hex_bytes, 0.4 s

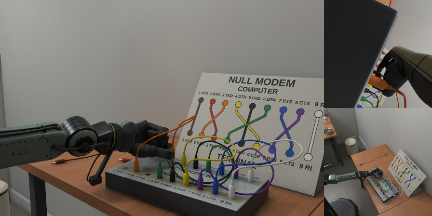R 36 250 802, 97 25 0, 1 -4 100, 0, tips 23 44 128, 25 67 131, 8 54 75, -13 52 66. Base. Camera 326, 0 17 99, 100 0 0

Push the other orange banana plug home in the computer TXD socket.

86A7FB81D800800800FED80B81C7F98087EB7FA80080080080080080E800800800
